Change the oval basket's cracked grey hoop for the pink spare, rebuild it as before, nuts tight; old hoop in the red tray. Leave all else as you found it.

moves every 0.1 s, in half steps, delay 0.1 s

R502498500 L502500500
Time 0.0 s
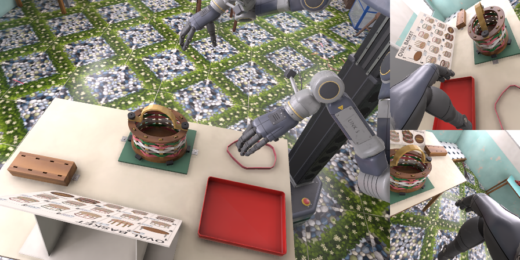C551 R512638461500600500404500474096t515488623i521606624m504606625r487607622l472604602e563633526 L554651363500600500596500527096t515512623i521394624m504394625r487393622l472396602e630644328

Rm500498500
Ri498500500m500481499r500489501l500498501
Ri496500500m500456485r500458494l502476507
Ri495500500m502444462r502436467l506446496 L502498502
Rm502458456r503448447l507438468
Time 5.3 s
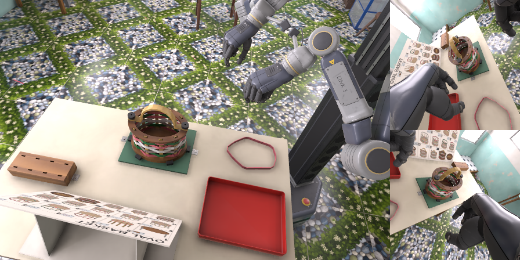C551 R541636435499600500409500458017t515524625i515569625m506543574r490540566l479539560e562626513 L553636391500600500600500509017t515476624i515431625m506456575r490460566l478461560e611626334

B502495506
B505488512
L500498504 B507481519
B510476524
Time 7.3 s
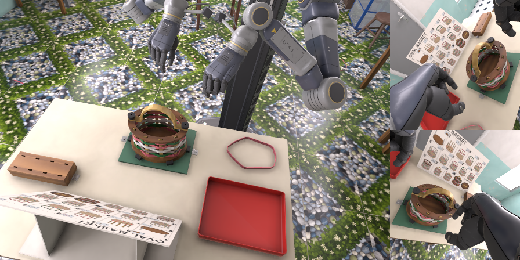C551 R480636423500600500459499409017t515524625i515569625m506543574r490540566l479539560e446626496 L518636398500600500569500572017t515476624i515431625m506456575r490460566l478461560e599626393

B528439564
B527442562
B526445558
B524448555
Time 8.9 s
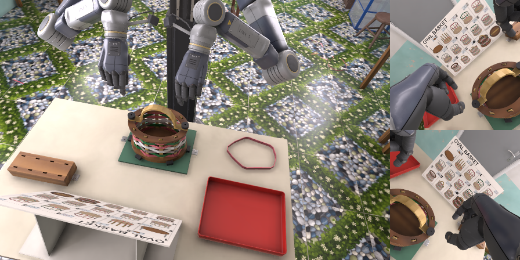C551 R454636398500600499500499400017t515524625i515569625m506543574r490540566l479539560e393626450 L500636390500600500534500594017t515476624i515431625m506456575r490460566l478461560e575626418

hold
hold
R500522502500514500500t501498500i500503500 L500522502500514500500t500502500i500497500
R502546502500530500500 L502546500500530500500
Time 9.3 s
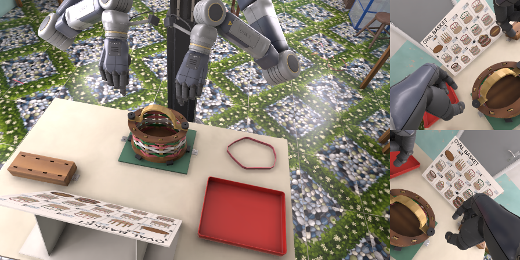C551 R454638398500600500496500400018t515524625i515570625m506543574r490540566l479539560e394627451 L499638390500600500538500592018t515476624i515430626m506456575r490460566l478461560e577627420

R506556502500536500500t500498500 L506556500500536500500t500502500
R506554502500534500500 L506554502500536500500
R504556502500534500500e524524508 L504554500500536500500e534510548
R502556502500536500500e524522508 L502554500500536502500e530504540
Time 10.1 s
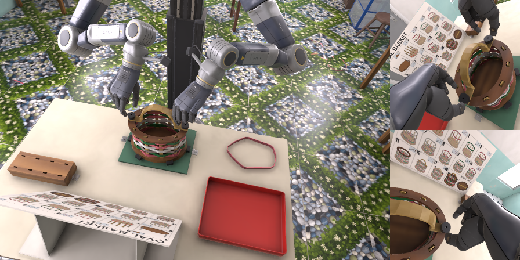C551 R456661398500600500450500414020t515522625i515572625m506543574r490540566l479539560e404638455 L501661389500600500577500563021t515478624i515428626m506456575r490460566l478461560e589632438

R500528502 L500528504
R498526504 L498526502
R498516502 L500516502500500500500
hold
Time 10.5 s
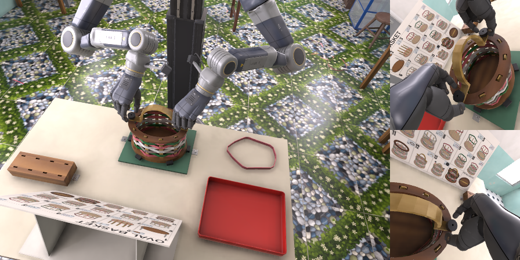C551 R456667398500600500449500414020t515522625i515572625m506543574r490540566l479539560e405640458 L501667389500600500578500563021t515478624i515428626m506456575r490460566l478461560e589633441

hold
Rt500505500i500496500 Lt500496500i500505500
Rt500513500i500489500 Lt500488500i500512500
Ri500489500 Lt500488500i501513500
Rt500502500i500498500 Lt500498499i500502499
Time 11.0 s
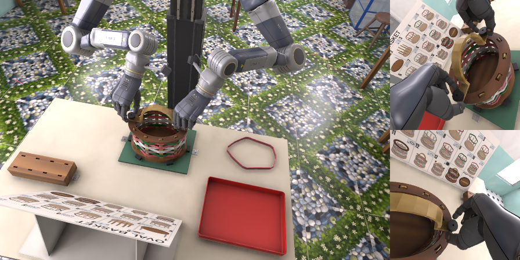C551 R456667398500600500449500414011t515528625i515566626m506543574r490540566l479539560e405640458 L501667389500600500578500563012t515473625i515435626m506456574r490460566l478461560e589633441

Rt501505498i501496498m500500499r500500498l500500499 Lt501494497i501505497m500500498r500499498l501500499
Rt501511496i502489496m500500497r500500497l500500497 Lt501488496i502512495m500500497r500500497l501500497
R500500502500498500500t502516494i502486495l501500497 L498498502500498500500t501485496i502515495
R500498502498482500500m500500497r500500497 L498498502500482500500t501485496m500500497r500500497
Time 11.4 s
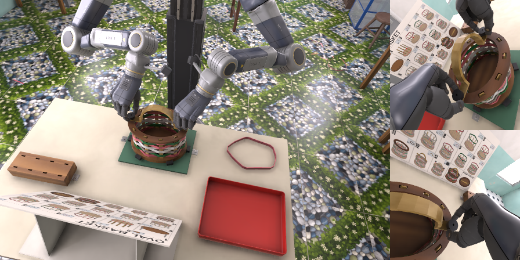C551 R456667398500600501449500414009t515530624i516564625m506543573r490540564l478539558e404640458 L501667389500600500578500563011t515472624i515436625m506456572r490460564l479461558e589633441

R500498502498462500500t502517495i502485495m500500497r500500497l501501498 L498498502500462500500t501484496i502514496m500500497r500500497l501499497
R500498502500440500500t501517495m500500497l501500498e436464524 L498498504500440500500m500500497
R500498502500420500500m500500497r500500497l500500498 L498498502500420500500t503483496i502514496m500500497r500500497
R500498502500410498500m500500497l500500498 L500498500498408500500t505484496m500500497r500499497l500500498
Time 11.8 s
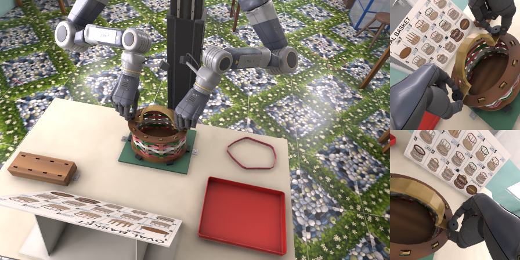C551 R456667398499600500481500402008t515530624i516564625m506543569r490540561l479540555e392632463 L501667389500600501552499585010t512471624i515437625m506456569r490460561l479460555e579642446

R500498502500406498500e416416518 L500498502498404500500e406546504
R500500502500408498500m500500497r500501497l500501498 L500498502500408500500t506483495m500500497r500499497l500500498
R500500502500416498500 L500498502500416498500
R500498502500430498500t501516495m500500497l500501498 L500498502500430498500e444498456
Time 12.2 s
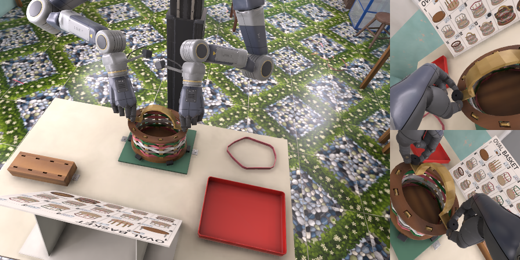C551 R456667398500600500548500412008t515531624i516564625m506543566r490541559l478540553e377613464 L501667389499600500487499599010t512471624i515437625m507456566r490459558l479460552e560649445

R502498500500448500500 L500498502498446500500t506484495m500499498r500499499l500499499
R502498500500470500500i502484495m500501498r500501499 L502498502498468500500
hold
Lm500500499r499499499l500499499
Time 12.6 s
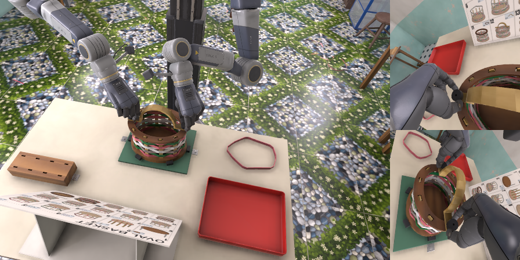C551 R455667398500600500573500432009t516531624i515564625m506544563r490542557l478541552e374604460 L501667389500600499455500589010t513471624i515436625m507455563r490458556l478459551e555648440

Rm500501500r499501499l500501499
hold
hold
R502498500
R504498500
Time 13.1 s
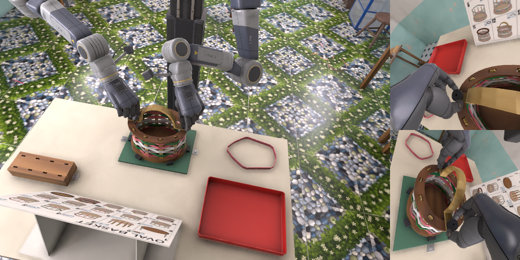C551 R455667398500600500573500432009t516530624i515564625m506545563r489542556l478542551e374604460 L501667389500600500455500589010t514471624i515436625m507455563r490458556l478458551e555648440

hold
hold
R502498502500516500500t500513497i502489497 L500498502500516500500t505488497i502511497
R502498502500534500500t500504499i501496499 L500498502500534500500t502496499i501504499e524502518
R502498502500556500500t500499500i500501500 L500498502502558500500t499501500i500499500e532508546
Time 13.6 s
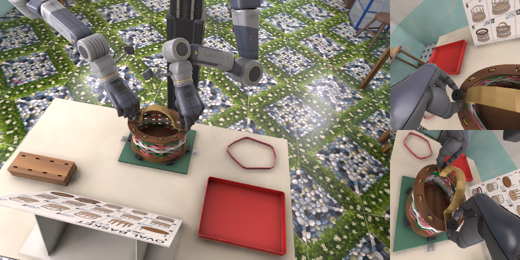C551 R456667398500600500570500429010t515530624i515564625m506545563r489542556l478542551e374606461 L501667389500600500459500591010t514471624i515436625m507455563r490458556l478458551e556648441

R502498502500578500500t501498500i499502500 L500500502502578500500t499502500i500498500e540510562
R502498500498592500500t501497500i499503500 L500498502500590500500t499503500i500498500e558498550
R502498500498600502500 L502498502498598500500t499503500i500498500e582478516
R502498500500604502500t501501500i500499500 L502500502500604502500t499500500i500500499m500500501r500500501
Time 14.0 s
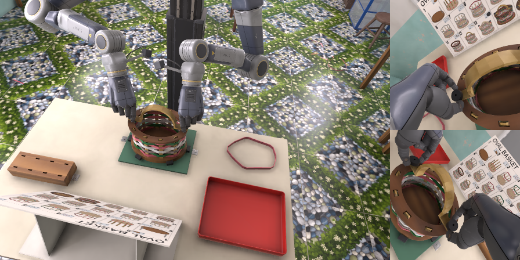C551 R456667398501600500524500403014t514527624i515566625m506545563r489542556l478542551e382622465 L501667389501600501512499599014t514473624i515434625m507455563r490458556l478458550e565649451

R502500500500606500500t501501500m500500501r500500501l500500501e608572456 L504502502502606500500t500499500i500500499m500501505r500503503l500501501
R502502502502602502500t500504500i500497501m500498512r501498510l501497509 L504500502500600500500t501497500i500502500m500501512r500502510l501503509
R500502504502588502500t501505499i501499500m500498511l501497508 L502498500500588502500t502496500i501504500m500501509
R500502506502558502500t501510498i501494498m500499507r500499506l501498505 L500496500500558502500t501499500i500499500m499500506
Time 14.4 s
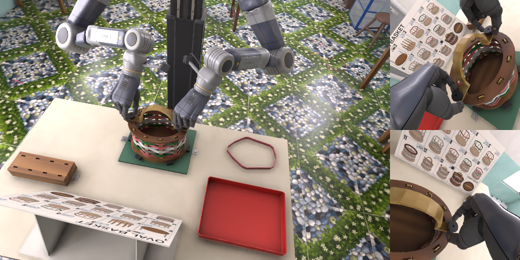C551 R456666397501600500443500418013t515527625i515566626m506543569r490541561l478540556e408640456 L501667389501600500582499557013t514473624i515433625m507457571r490460562l478461555e587635441

R498500504500502502500t501513496i502489496m500501498r500501498l500501498e502498494 L498496500500502502500t501499500i500501500
R498500504500450502500t501508498i501492498m500500497r500500497l501500497e450482520 L498500504500450500500t500494499i500505499m499500500r500500499l500499500
R496498504500416500500t501509498i501491498m500500497r500500497l501501497 L498500506500416500500t501488497i501511497m500500497r500500497l501500497
R498498504500398500500t500510498i501491498m500500497r500500497l501501498e398450546 L496498504500400500500t501486496i501513496
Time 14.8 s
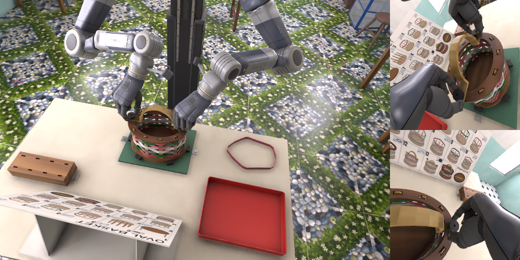C551 R456667397500600500443500418009t516530624i516564624m506544570r490541562l479540556e406639456 L501667389500600500582500558011t515472624i515435625m506456574r490460566l479461559e586636443

R498500502500392500500t499512497i501490497m500500497l500500498 L498496500500392500500m501500497r500500497l501500497
R498500502500392500500i502489497m500500497r500500497l500500498e400412530 L498498500500392500500t503487497i502512497m500500497r500500497l501500497
R498500502500400498500m500500497r500501497l500500498 L500500502500400498500m500500497e418524482
R498500502500408498500m500500497l500501498 L502500502500408498500t504487496m500500497r500500497l500500498e438504448
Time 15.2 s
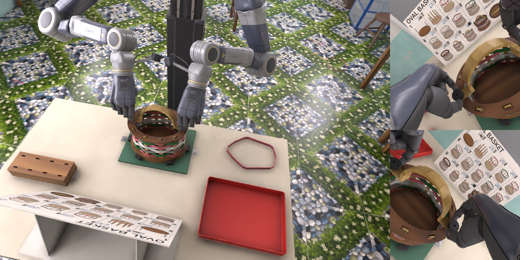C551 R456667398499600500525500403008t517530624i516563625m507543567r490541559l479540553e381620464 L501667389499600500510500599009t513470624i515436625m506456569r490460561l479461555e564649450

R498500500500420498500r499501498 L500500500500420500500m500500497r500499497l500500498
R498500500500438498500t499510497i501492497m500501499 L500500500500436500500t503490497i501510497r500500498
R498498500498484498500t499504499i500497499m500500501r500499500 L500498502500482498500t501496499i500503499m500500501r500500501l501500500
R500500500498530500500t500499500i500501500r501500501l500499501 L498498502498532498500t500501500i500499500l500500501e520502518
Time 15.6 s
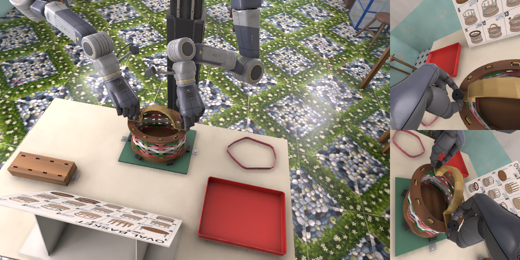C551 R456667398500600501569501428009t517530624i516563625m507544564r490542557l478541552e374606461 L501667389500600500460500592009t514470624i515436625m506456566r490460558l479461553e556649442

R502500500500562500500t500498500i500502500 L500500502500564500500t500502500i501498500e534510554
R500500500500580500500t500497500i500503500 L502500502500578500500t500503500i501497500l500500501
R498498498500590500500 L502498500500588500500i500497500e552498546
R500498498500600500500 L502498500500598500500
